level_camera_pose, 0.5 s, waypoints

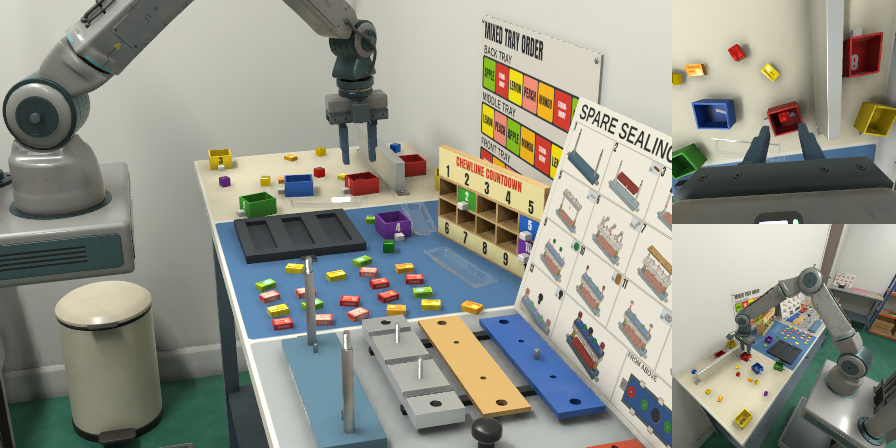R 30 487 1637, 3 100 2, 98 -3 18, 40. Base. Camera 558, -1 36 93, 100 3 0
R508622659503600502598497518040 B500500500

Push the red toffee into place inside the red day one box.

R509621660501600501594499535040
